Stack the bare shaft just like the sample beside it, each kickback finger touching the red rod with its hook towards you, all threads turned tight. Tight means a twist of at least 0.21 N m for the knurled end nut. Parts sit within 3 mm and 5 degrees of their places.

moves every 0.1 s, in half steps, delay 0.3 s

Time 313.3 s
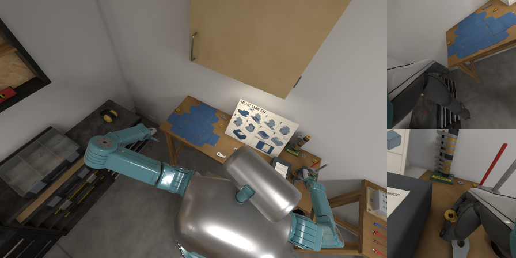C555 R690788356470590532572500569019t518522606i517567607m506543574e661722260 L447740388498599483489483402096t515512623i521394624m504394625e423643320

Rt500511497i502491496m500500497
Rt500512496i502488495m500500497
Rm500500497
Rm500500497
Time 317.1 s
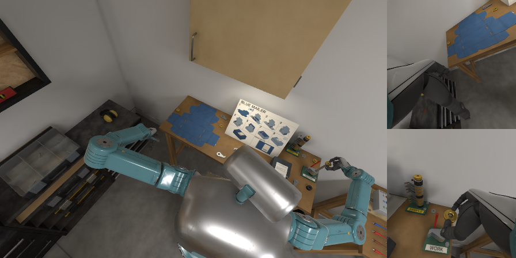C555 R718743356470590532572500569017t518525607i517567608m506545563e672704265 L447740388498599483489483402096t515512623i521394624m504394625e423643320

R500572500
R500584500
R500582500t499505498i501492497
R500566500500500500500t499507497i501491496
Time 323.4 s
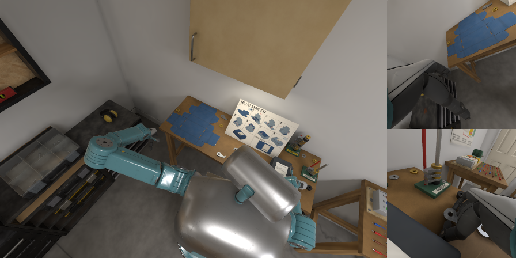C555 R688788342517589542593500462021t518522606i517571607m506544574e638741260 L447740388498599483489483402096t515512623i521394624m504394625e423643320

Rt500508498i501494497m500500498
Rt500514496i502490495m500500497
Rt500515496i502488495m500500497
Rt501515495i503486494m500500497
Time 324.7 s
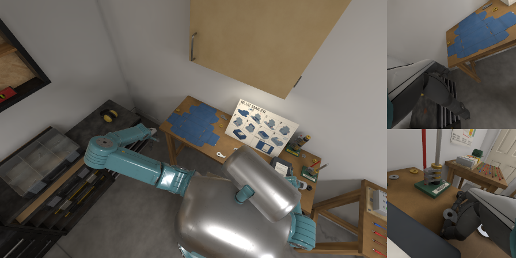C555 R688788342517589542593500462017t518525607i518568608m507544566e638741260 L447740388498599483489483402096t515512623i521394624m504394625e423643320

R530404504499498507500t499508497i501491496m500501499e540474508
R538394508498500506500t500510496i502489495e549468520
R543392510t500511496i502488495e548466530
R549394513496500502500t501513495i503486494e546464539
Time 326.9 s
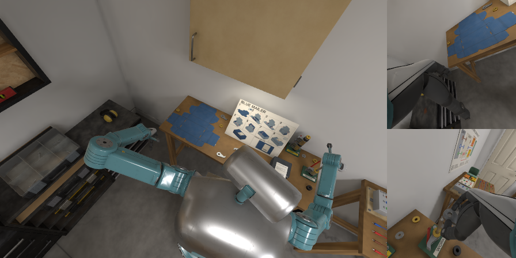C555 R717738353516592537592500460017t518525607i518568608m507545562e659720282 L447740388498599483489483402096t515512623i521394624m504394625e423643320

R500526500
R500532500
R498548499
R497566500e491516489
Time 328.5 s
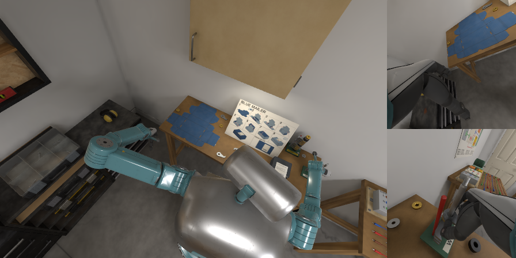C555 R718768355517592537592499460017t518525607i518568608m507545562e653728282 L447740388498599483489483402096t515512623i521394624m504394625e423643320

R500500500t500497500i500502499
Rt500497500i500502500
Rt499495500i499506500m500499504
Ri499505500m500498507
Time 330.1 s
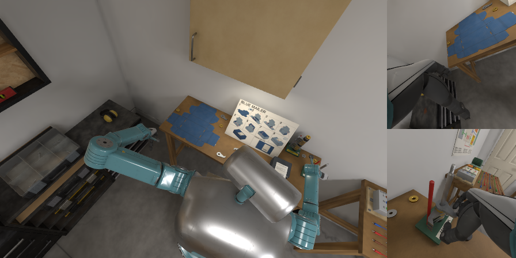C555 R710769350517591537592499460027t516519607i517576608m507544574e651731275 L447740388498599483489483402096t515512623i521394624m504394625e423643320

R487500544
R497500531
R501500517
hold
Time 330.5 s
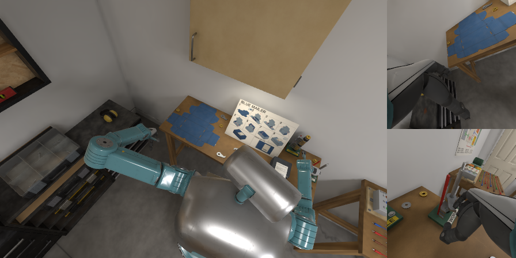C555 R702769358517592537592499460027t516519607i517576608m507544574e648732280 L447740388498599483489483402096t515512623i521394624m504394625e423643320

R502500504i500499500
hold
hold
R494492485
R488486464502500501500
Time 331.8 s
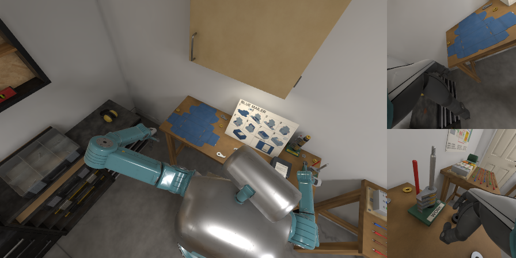C555 R700773339519590539590500457026t516519607i516575608m507544574e647736263 L447740388498599483489483402096t515512623i521394624m504394625e423643320

R500504497
R498502499
hold
hold
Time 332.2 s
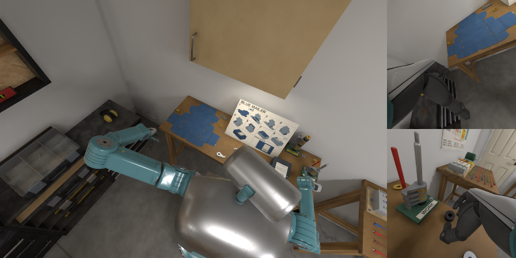C555 R701776334520590539590499456026t516519607i516576608m507544574e646736256 L447740388498599483489483402096t515512623i521394624m504394625e423643320

hold
R515514494
R529530490
R530538489
R525536492
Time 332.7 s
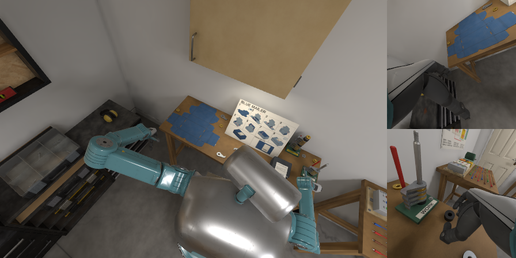C555 R701777334520590539590500456026t516519607i516576608m507544574e646736256 L447740388498599483489483402096t515512623i521394624m504394625e423643320

R514532496
R504526498
R500516500
hold
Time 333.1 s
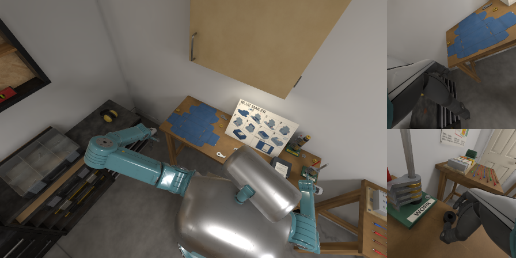C555 R707784332520590539590500456026t516519607i516576608m507544574e646736257 L447740388498599483489483402096t515512623i521394624m504394625e423643320

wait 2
Rt500502500i500497500
Rt501505500i501495500
R500500503
Ri500495500
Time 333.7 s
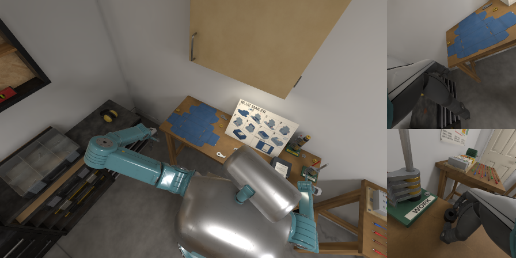C555 R707787332520590539590499456026t516519607i516576608m507544574e645737257 L447740388498599483489483402096t515512623i521394624m504394625e423643320

R500500500i500495500
Ri501495500
Rt499498500i500499500
Rt500503498i501497498m500500499
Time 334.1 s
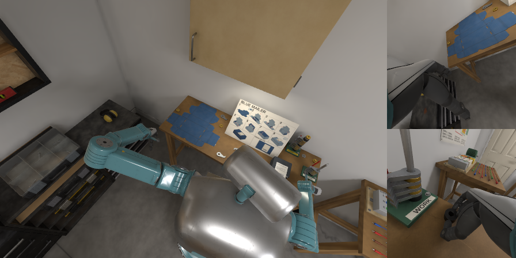C555 R707787332520590539590500456019t517523607i517570608m507544574e645737258 L447740388498599483489483402096t515512623i521394624m504394625e423643320

Rt500508497i501493497m500500497
Rt501511496i502491496
Rm500500497
Rt501511497i502489496m500500497
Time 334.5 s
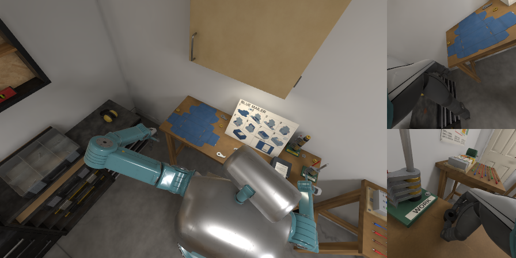C555 R707787332520590539590500456018t517523607i517567607m507544574e645737258 L447740388498599483489483402096t515512623i521394624m504394625e423643320

Rm500500497
Rm500500497
Rt501511496i501488495m500500497
hold
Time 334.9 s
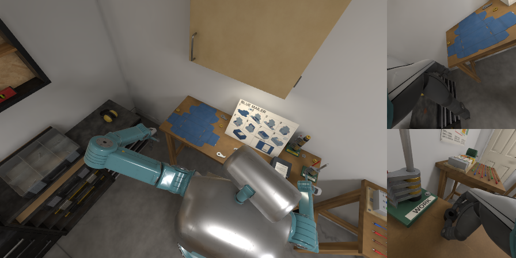C555 R707787332520590539590499456016t517525606i518567607m507544570e645737258 L447740388498599483489483402096t515512623i521394624m504394625e423643320

Rm500500497
hold
hold
Rm500501498
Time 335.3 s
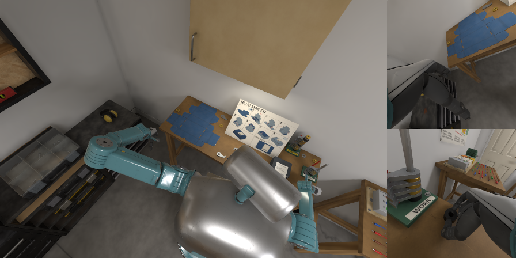C555 R707787332520590539590499456016t517525607i517567608m507544566e645737258 L447740388498599483489483402096t515512623i521394624m504394625e423643320

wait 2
R500492500
R500480500499498502500
R503462503e518488494
R505442507497500503500e524484499
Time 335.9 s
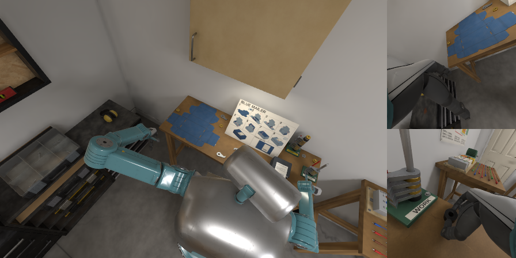C555 R707787332520590539590500456017t517525607i517567608m507545562e645737258 L447740388498599483489483402096t515512623i521394624m504394625e423643320

R507414514497500503500e528478510
R510390519496500505500e534472521
R517380527e537468534
R520380532e536466544
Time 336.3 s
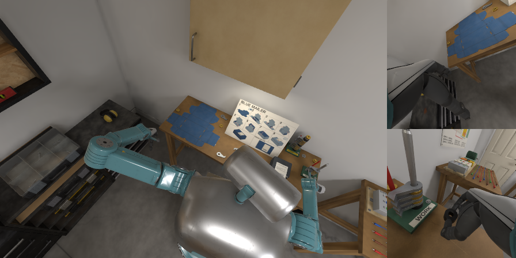C555 R707777333518591538590500457017t517525607i517567608m507545562e648735257 L447740388498599483489483402096t515512623i521394624m504394625e423643320

R523384541501498498500e534464552
R525394545e529462559
R522420542504500498500e522468555
R519446537
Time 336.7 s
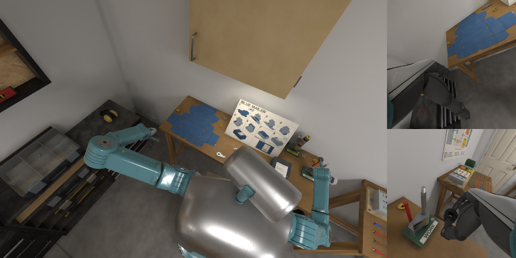C555 R711751339517591537590501457017t517525607i517567608m507545562e656728264 L447740388498599483489483402096t515512623i521394624m504394625e423643320

R513474524
R508490515501500498500
hold
hold
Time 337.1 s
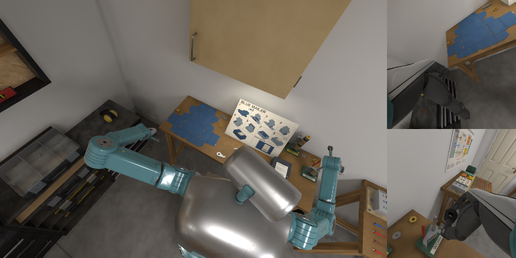C555 R715736348518590539590501457017t517525607i517567608m507545562e661721275 L447740388498599483489483402096t515512623i521394624m504394625e423643320

R500500500
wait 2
R506506521
R512512539501500498500
R511522533
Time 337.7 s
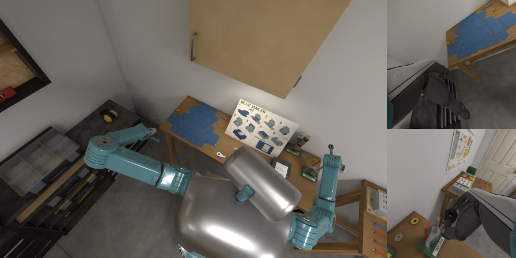C555 R716735349518590540590501457017t517525607i517567608m507545562e661720277 L447740388498599483489483402096t515512623i521394624m504394625e423643320

R507528519
R504528508
R500526503
R498526499
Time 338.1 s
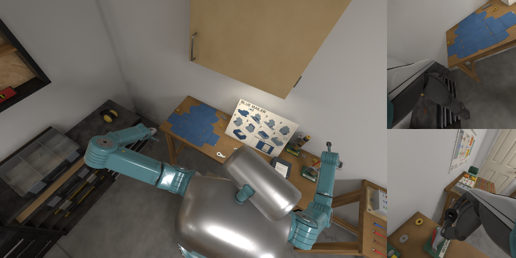C555 R718739355519590540590500457017t517525607i517567608m507545562e660720282 L447740389498599483489483402096t515512623i521394624m504394625e423643320

R500528497
R501542498
R500558500
R499570502
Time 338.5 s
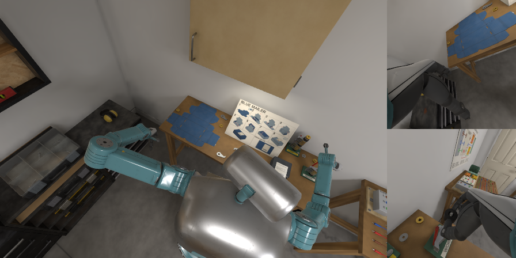C555 R718744356519590540590500457017t517525607i517567608m507545562e658722282 L447740388498599483489483402096t515512623i521394624m504394625e423643320

R499574502e487514497
R500560500e491508498
R500542500e493508499
R500522500
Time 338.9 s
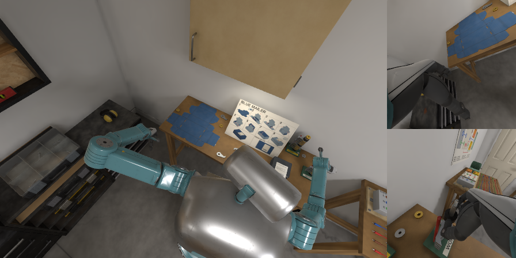C555 R719758356519590540590500457017t517525607i517567608m507545562e656725282 L447740388498599483489483402096t515512623i521394624m504394625e423643320

hold
hold
hold
hold
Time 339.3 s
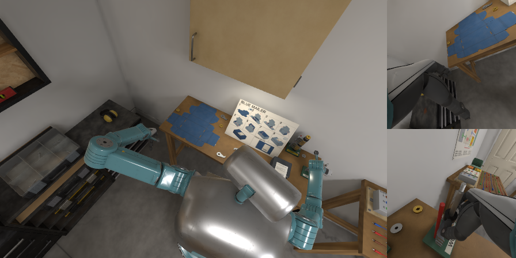C555 R719765356519590540590500457017t517525607i517567608m507545562e654727281 L447740388498599483489483402096t515512623i521394624m504394625e423643320

Rt501508497i502491496
Rt500503499i500497499
Rt500499500i500501500
Rt500498500
Rt500497500i500502500
Rt500497500i500502500
Rt499495500i499506500m500499502
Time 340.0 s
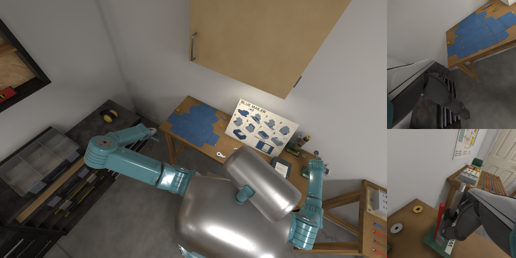C555 R719765356519590540590500457018t518524607i517568608m507545562e654727281 L447740388498599483489483402096t515512623i521394624m504394625e423643320

Ri499506500m500499506
hold
Rm500500506
Rm500500506
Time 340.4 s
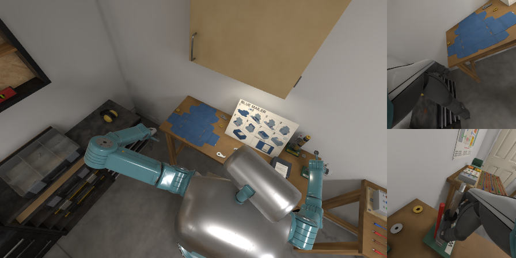C555 R719765356519590540590500457024t517520607i517573608m507544564e654727281 L447740388498599483489483402096t515512623i521394624m504394625e423643320

hold
R498496496m500500503
R488486480
R478478464
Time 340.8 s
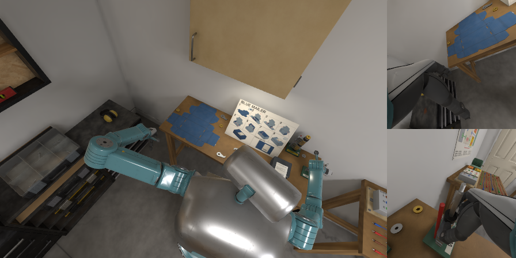C555 R719765356519590540590500457027t517518607i516576608m507544572e654727281 L447740388498599483489483402096t515512623i521394624m504394625e423643320

R462480471498494499500
R442484488498486499500
R414488503500476500500e492514457
R391490508499468502500m500500501e489514457
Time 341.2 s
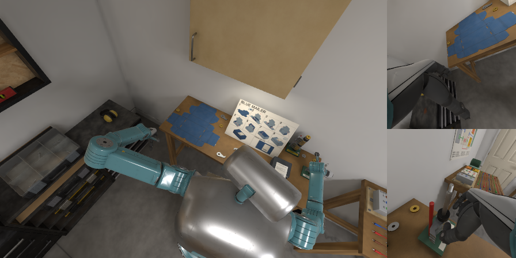C555 R715762351519590540590500457027t517518607i516576608m507544574e654728276 L447740388498599483489483402096t515512623i521394624m504394625e423643320

R380492512499464502500e486516464
R377496516502464501500e482516472
R377500519502464501500e480516480
R375504521499464502500e481516489
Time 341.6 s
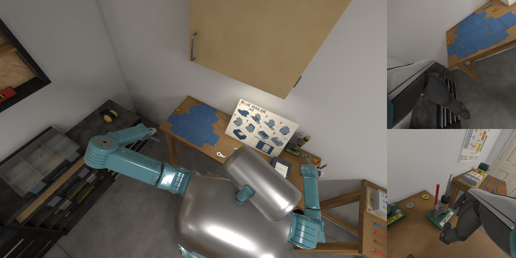C555 R695759351512590543597499475027t517518607i516576608m507544574e653731267 L447740388498599483489483402096t515512623i521394624m504394625e423643320

R377508522499464502500e480516496
R377510525502464501500e477518502
R379512526502464501500e475518508
R379514526500464500500e473518514
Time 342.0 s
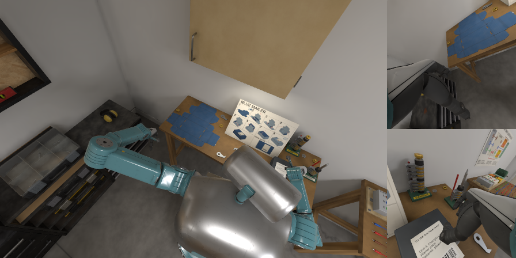C555 R668759355500590544600499502027t517518607i516576608m507544575e649735262 L447740388498599483489483402096t515512623i521394624m504394625e423643320

R382518529499464502500e472516518
R381520530500462503500e469516521
R382522532502462501500e468516525
R382522532502464501500e467516530
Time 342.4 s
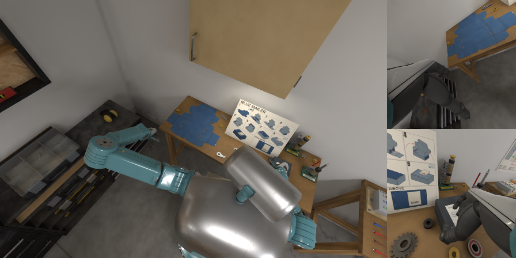C555 R641762361488590543596499528027t517518607i516576608m507544575e643738264 L447740388498599483489483402096t515512623i521394624m504394625e423643320

R384522533502464501500e463514534
R384524536500464500500e462512539
R384526536500464500500e462508542
R384524536500464503500e461504543
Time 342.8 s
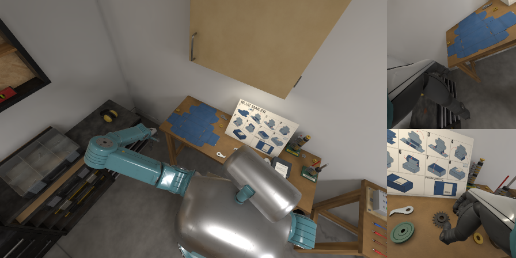C555 R615767367477589538585499553027t517518607i516576608m507544575e636742270 L447740388498599483489483402096t515512623i521394624m504394625e423643320

R384524538500464503500e459502546
R384524538502464501500e458500551
R387522538502466501500e456496552
R394520536499466502500e456492552
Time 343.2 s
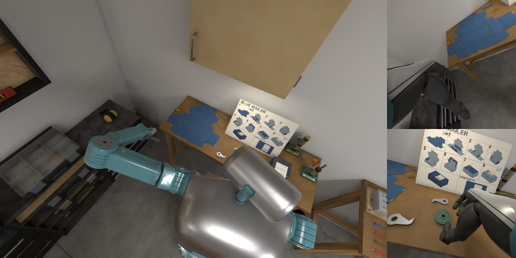C555 R589772375467589530567500574027t517518607i516576608m507544575e627744279 L447740388498599483489483402096t515512623i521394624m504394625e423643320

R413514529499472502500e463490544
R437510523502480501500e473490532
R463506513502488501500
R482504506
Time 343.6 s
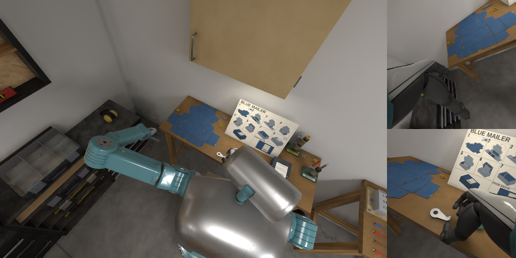C555 R565777383460589521547500588027t517518607i516576608m507544575e617743290 L447740388498599483489483402096t515512623i521394624m504394625e423643320

hold
hold
hold
hold
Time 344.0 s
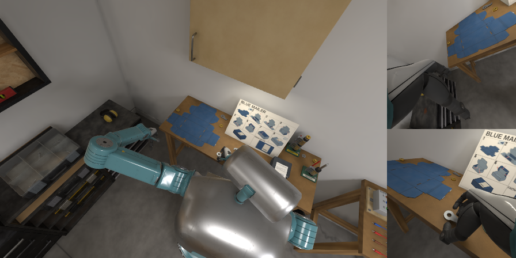C555 R558778385458589518540500592027t517518607i516576608m507544575e613742295 L447740388498599483489483402096t515512623i521394624m504394625e423643320

hold
R506514515
R508530528500498500500
R508538531
R506538524
R504532514500500500500
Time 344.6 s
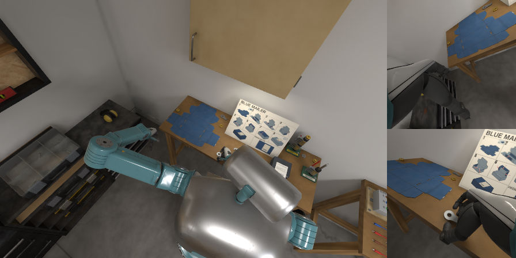C555 R558779386458589518540500592027t517518607i516576608m507544575e613742296 L447740388498599483489483402096t515512623i521394624m504394625e423643320

R502526504
R500514500
hold
hold
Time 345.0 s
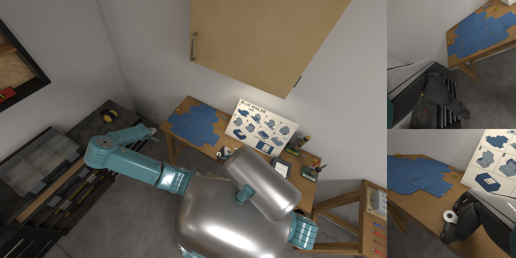C555 R560787391458589518539500592027t517518607i516576608m507544575e611740298 L447740388498599483489483402096t515512623i521394624m504394625e423643320

R500506497t500505500i501495500
R498506496
Ri500495500
R500504497i500495500
Ri500495500
